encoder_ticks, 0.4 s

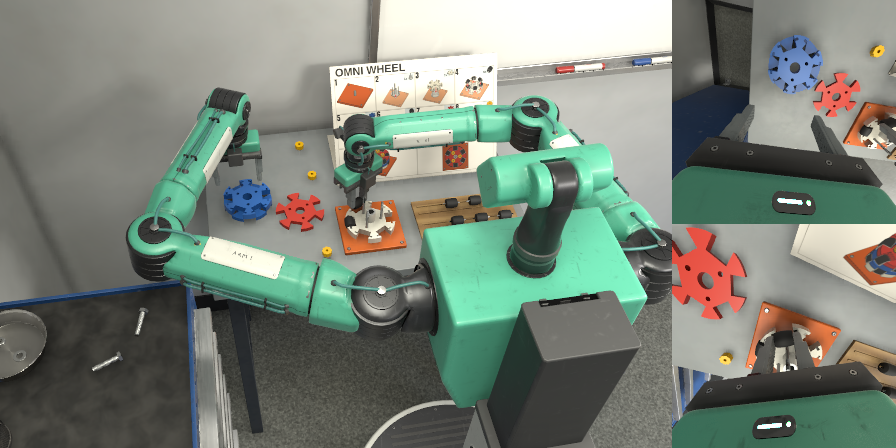R joints 91 -9 -97 73 -87 83 -128, 540 193 66, 0 0 -100, 50 -87 0, 27. L joints 106 69 -102 97 96 -92 27, 568 468 158, 0 0 -100, 0 -100 0, 85. Torso joints 572. Base. Camera -615 450 1362, 64 -11 -76, -17 -99 1
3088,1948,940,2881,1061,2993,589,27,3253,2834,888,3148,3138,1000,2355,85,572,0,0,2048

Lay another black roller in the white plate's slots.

3076,1946,930,2875,1052,2982,586,13,3253,2834,888,3148,3138,1000,2355,85,572,0,0,2048
